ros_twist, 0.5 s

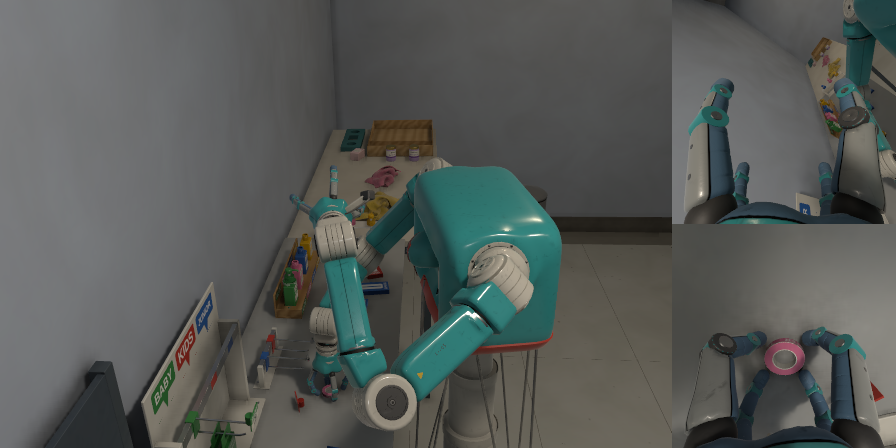R 369 -45 832, 0 0 -100, 98 19 0, 54, tips 0 -34 123, 34 0 123, 0 34 123, -34 0 123. L 347 69 1420, 3 -100 -7, -97 -1 -22, 126, tips 0 73 123, 73 0 123, 0 -73 123, -73 0 123. Base. Camera 374 1304 1956, -3 -90 -43, -100 6 -5

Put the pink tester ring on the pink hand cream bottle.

right_twist: {linear: {x: -0.001, y: 0.000, z: 0.002}, angular: {x: 0.00, y: 0.00, z: 0.00}}
right_gripper: {position: 0.023}
right_thumb: {thumb_x: 0.000, thumb_y: 0.020, thumb_z: 0.000}
right_index: {index_x: -0.020, index_y: 0.000, index_z: -0.002}
right_middle: {middle_x: 0.000, middle_y: -0.019, middle_z: -0.002}
right_ring: {ring_x: 0.019, ring_y: 0.000, ring_z: -0.001}
left_twist: {linear: {x: 0.000, y: 0.000, z: 0.000}, angular: {x: 0.00, y: 0.00, z: 0.00}}
left_gripper: {position: 0.126}
left_thumb: {thumb_x: 0.000, thumb_y: 0.000, thumb_z: 0.000}
left_index: {index_x: 0.000, index_y: 0.000, index_z: 0.000}
left_middle: {middle_x: 0.000, middle_y: 0.000, middle_z: 0.000}
left_ring: {ring_x: 0.000, ring_y: 0.000, ring_z: 0.000}
cmd_vel: {linear: {x: 0.000, y: 0.000}, angular: {z: 0.000}}
